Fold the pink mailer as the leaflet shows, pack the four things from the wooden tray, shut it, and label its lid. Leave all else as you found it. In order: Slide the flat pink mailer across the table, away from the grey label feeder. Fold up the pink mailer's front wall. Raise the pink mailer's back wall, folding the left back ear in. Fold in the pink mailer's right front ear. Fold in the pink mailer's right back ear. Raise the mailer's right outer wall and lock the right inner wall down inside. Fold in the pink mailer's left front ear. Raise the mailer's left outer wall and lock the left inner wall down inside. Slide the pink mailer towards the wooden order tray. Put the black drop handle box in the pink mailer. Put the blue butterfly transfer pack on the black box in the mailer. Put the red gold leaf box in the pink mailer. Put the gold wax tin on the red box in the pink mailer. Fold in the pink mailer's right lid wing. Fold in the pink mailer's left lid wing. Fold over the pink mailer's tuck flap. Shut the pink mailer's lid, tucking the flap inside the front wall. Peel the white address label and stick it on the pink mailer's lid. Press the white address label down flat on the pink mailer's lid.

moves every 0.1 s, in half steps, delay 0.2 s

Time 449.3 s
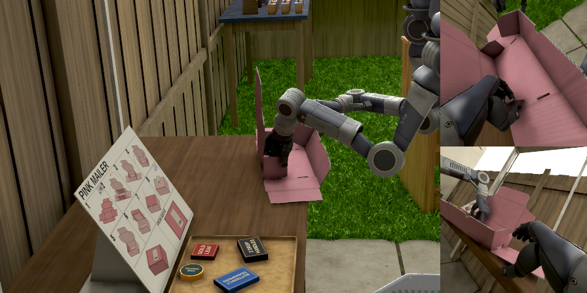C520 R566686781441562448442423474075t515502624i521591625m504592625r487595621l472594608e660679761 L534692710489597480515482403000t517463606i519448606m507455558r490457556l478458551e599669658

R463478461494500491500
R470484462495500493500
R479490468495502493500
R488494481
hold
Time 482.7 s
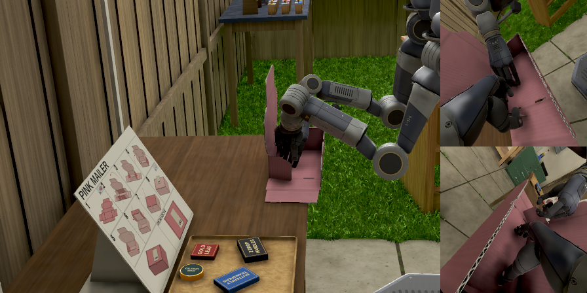C520 R547697742469595503484498401096t515486622i521608623m504606625r488607621l473601604e633676775 L543683707494600497501497400015t517475606i518433608m506456574r490460566l479461559e602670656

L514478475518474491500
Rt505511503i503493502 L514480475516476492500
Ri503492503 L515480473515476490500
L517482472515474490500
Rt505512504i503491503 L517482472516474492500
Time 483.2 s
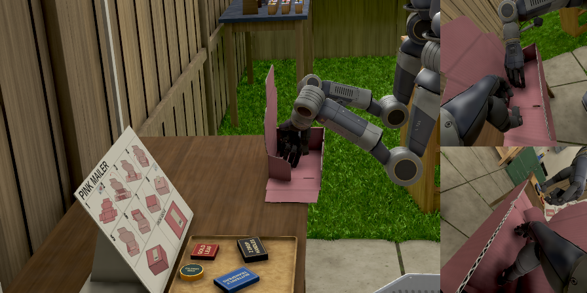C520 R547697742469595503484498401096t515486622i521608623m504606625r488607621l473601604e633676775 L548676701500599513526513404013t518473606i518433608m506456574r490460566l479461559e610673655

L515482473516474492500
Rt506513504i502491503m499500500 L515482473516474492500
Ri502490503 L515484473516476492500
Rt506513504 L514486475514480492500
Rt506513504i502489503 L510490481510484494500
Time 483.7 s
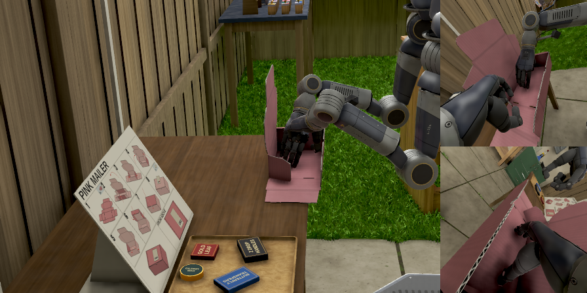C520 R547697742469595503484498401096t515486622i521608623m504606625r488607621l473602604e633676775 L553670694503596529550524417013t518473606i518433608m506456574r490460566l479461559e619677656

Rt506514504 L503494492
R501534502500498496500i503488504m501500500
L496502501
Rt506515504i503487504
hold
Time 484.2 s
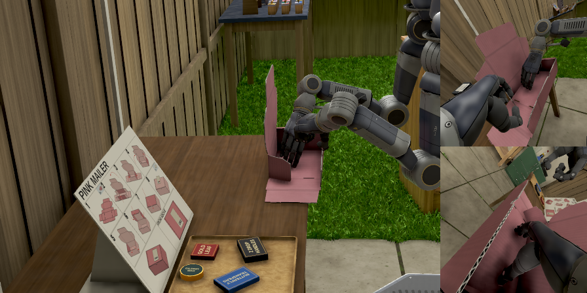C520 R547697742469595503484498401096t515486622i521608623m504606625r488607621l473602604e633676775 L556667690503593537560528425013t518473606i518433608m506456574r490460566l479461559e623678657

hold
Rt506516504 Lt500501501i499498502m500500501
Rt506517504i503487503 Lt500506509i499491511m499499512r500501505l500501501
Ri503486503 Lt500520517i500477517m498486535r500499525l501503514
Ri503486504 Lt500531516i501471514m498463546r497473550l499491538
Rt506518505i503485504 Lt499530508i504475505m499443536r497439549l494458547
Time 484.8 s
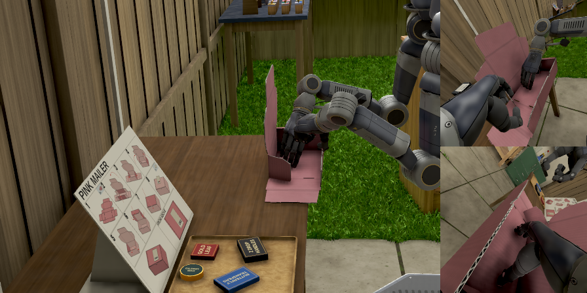C520 R547697742469595503484498401096t515486622i521608623m504606625r488607621l473602604e633676775 L556667690503593537560528425020t518477612i516427616m506457582r490461569l479461560e623678657

Rt506519505i502484504 Lt498520500m500458516r497441529l491438529
Lt498509498i503493498m500475502r500459505l494449506
Rt506519505 Lm500488500r501483498l499475495
Lm500492500l501490496
Rt506520505 Ll500494497
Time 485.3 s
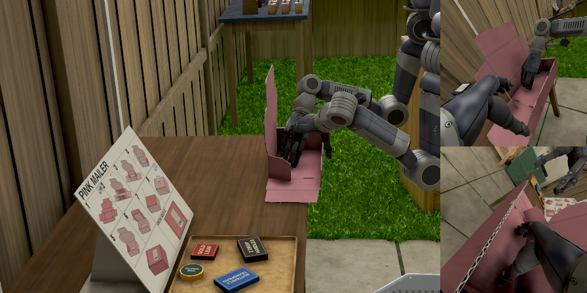C520 R547697742469595503484498401096t515486622i521608623m504606625r488607621l473602603e633676775 L556667690503593537560528425096t516511623i521396625m504400625r487398623l472404606e623678657

hold
Rl499502499 L496504495501494497500
L493512483505482490500
Rt507520504 L490520474508474486500
Rt507521504i503483504 L489524478507472484500
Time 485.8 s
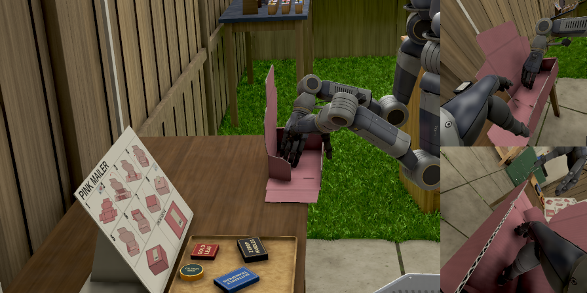C520 R547697742469595503484498401096t515487622i521608623m504606625r488607621l472603603e633676775 L555668689503593538563527428096t515512623i521394624m504394625r488393622l472396603e624678657

L490526487507472484500
L490526495507472484500
Rt507522505 L490528502507470484500
Ri503483505 L489528504507470484500
Rt507523505 L491528504507472484500
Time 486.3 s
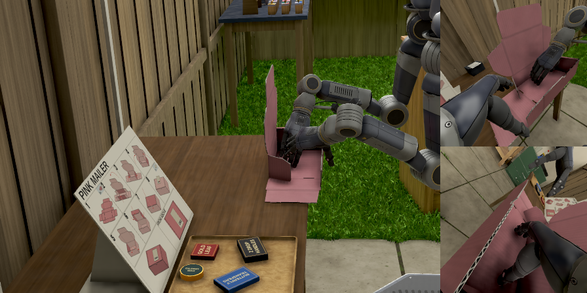C520 R547697742469595503484498401096t515486622i521608623m504606625r488607621l472604602e633676775 L553674685505589546584521449096t515512623i521394624m504394625r488393622l472396602e630679660

L493530505507472484500
Rt507523505 L493530505507472484500
L493530505507472484500
L495530504507472484500
Rt507523505 L497530503507470484500
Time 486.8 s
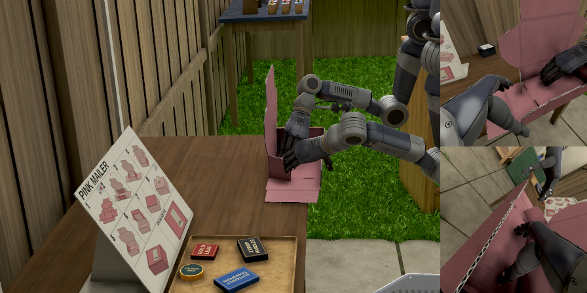C520 R547697742469595503484498401096t515487623i521608623m504606625r488607621l472604602e633676775 L552682686505585553596510475096t515512623i521394624m504394625r488393622l472396602e638679663

L493526505506476487500t500498501i500502501m500502500r500502500l500501501
Rt507524505 L486516508502488493500
L477506511t500496501i500504501m500499500r500504500l500502501
Ri502483504 L473502513m500503500
L475504512500500500500t500496501i500504501m500505500r500504500l500501501
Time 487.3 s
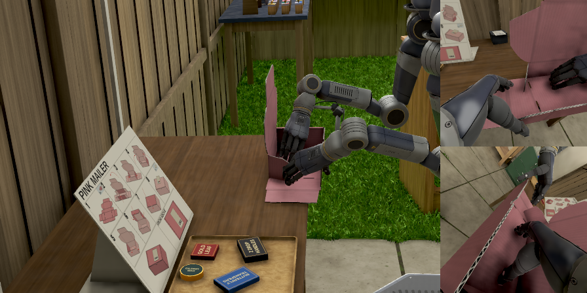C520 R547697742469595503484498401096t515487623i521608623m504606625r488607621l472604602e633676775 L550688687503582557600500495096t515510624i521396625m504396625r488395622l472397603e644679665

L475504512t500499500i500502500m500505500
L476502516500502500500i500504500m500505500r500504500l500501501
L483502522500506500500t500496501i500501500m499500500r500505500l501505502
L488502529500510500500t501485503i500504501m500502500
L490502530500512500500t502470503i500511502m500505500
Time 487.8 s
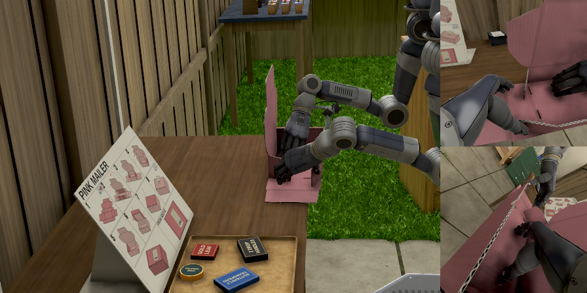C520 R547697742469595503484498401096t515487623i521608623m504606625r488607621l472604602e633676775 L544688691504582557600500493092t514509624i521402626m504401625r488401622l472400604e638679663

L490502530500512500500t502471502i500513502m500506500
L490502530500512500500t502463497i500517501m500509500
L494500535500510500500t502479496i500511500m500507500r500503500l500502501
L502500544t500519498i500497498m500504500r500514500l500506503
L508500548t500528499i501495497m500505500r500510500l500509503
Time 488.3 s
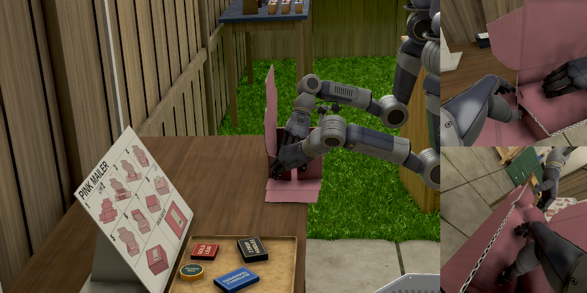C520 R547697742469595503484498401096t515487623i521608623m504606625r488607621l472604602e633676775 L542688699510582557598500482043t515471626i521418628m504409625r488404622l473404606e632679661

L508500542t500536498i501486497m500497500r500499500l500502501
L504500533t501520497i501494498m500501500r500498500l500501501
L505502528t502520497i501488499m500493500r500492500l500494498
L503502525t502515497i500489499m500494500r500493500l500495498
L501502519t503512498i500488500m500493500l500494497
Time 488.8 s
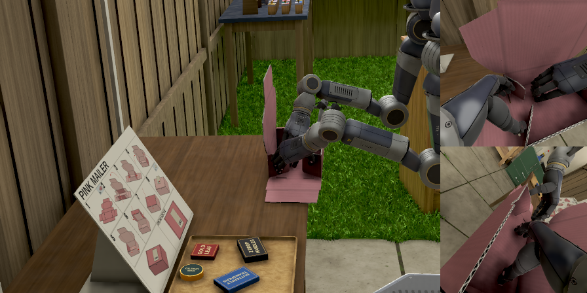C520 R547697742469595503484498401096t515487623i521608623m504606625r488607621l472604602e633676775 L544687709511582556598500481076t513502623i521411624m504411625r488411622l472409609e633679662

Rt507524505 L500502515t503508498i500490499m500494499r500494499l500494498
L501502513t503504500i501493500m500496500
L500502511t503503500i501493499m500495500r500495500l499495497
L500502511t502500501i501496499
L498502512i501496499m500495500r500495500l500496498
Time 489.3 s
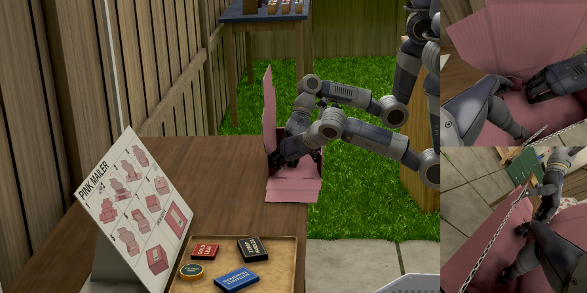C520 R547697742469595503484498401096t515487623i521608623m504606625r488607621l472604602e633676775 L545688713511582556598500481096t516515621i521395624m504402625r488401621l473402605e633679662

L500502511t501498501l500497499
L500502511i501496498m500495500r500495500l500496498
L500502511t500499500i500498499l500498499
L499502509
L498502507t499500500i500500499
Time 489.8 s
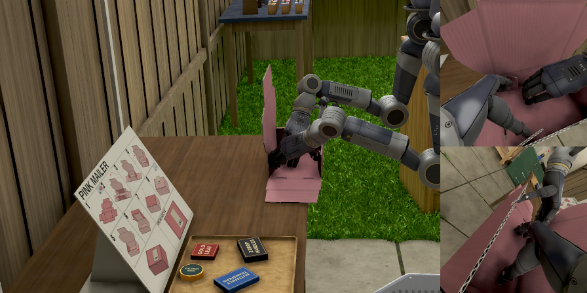C520 R547697742469595503484498401096t515487623i521608623m504606625r488607621l472604602e633676775 L545688716511582557598500481096t517513623i522392623m504395625r488394622l472396603e633679662

L495502493i500502501
L491500467i500503502
L487500445t499500500
Rt507524505 L485500439
L484500438i500501500
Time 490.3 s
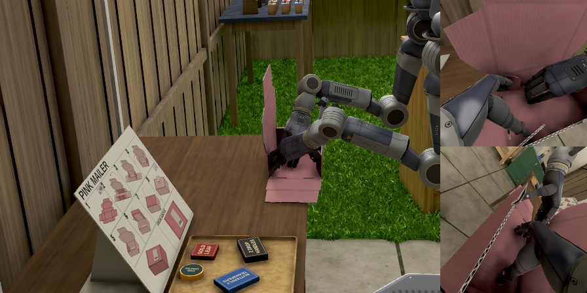C520 R547697742469595503484498401096t515487623i521608623m504606625r488607621l472604602e633676775 L545687712510582557598500481096t516511623i521393624m504394625r488393622l472395602e633679662

L486500437
L486500443i500498500
L488500453t500501500
L491500467
L493502483
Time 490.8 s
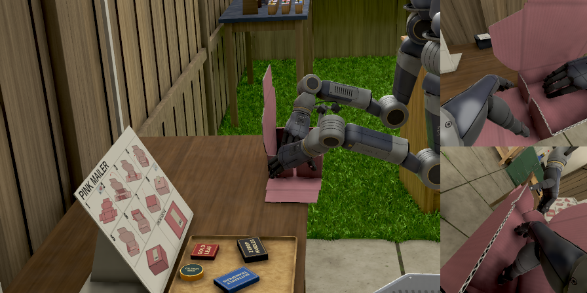C520 R547697742469595503484498401096t515487623i521608623m504606625r488607621l472604602e633676775 L541687696511582557598500481096t515512623i521396625m504394625r488393622l472395602e631679661

L497502497
hold
hold
L516488481494502513500t500492502i500510502m500507500r500507500l500505503
L535472458489506526500t500486502m500512500r500512500l500509505
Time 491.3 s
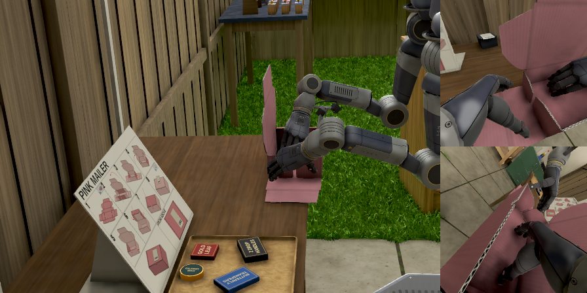C520 R547697742469595503484498401096t515487623i521608623m504606625r488607621l472604602e633676775 L541687692511582557598500481096t515512623i521394624m504394625r488393622l472395602e630679661

L544468448488506530500i500508501m500512500r500511500l500509505
L542472449488506530500t500492500i500504500m500505500r500504500l500504502
L538484455490510530500i500503500m500504500r500504500l501503501
L537498462491514527500t500503499i500499500m500500499
L538516470493518526500t500498500i500505500m500505499
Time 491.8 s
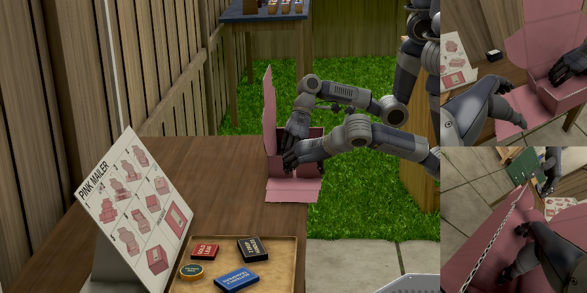C520 R547697742469595503484498401096t515487623i521608623m504606625r488607621l472604602e633676775 L550680680492587549594523475077t516497627i521406626m504406625r488404622l472405607e641679665

L537528475495520526500t499501499i500502500m500501500
L536534477494520524500t500492500i500504500m500503500
Rt507523504 L534534478494520524500t501478499i499509501m500506500
L532534479495522526500t500501500i499500500m500500501
L532532479493522526500t500508499i500497499m500497500e501498519
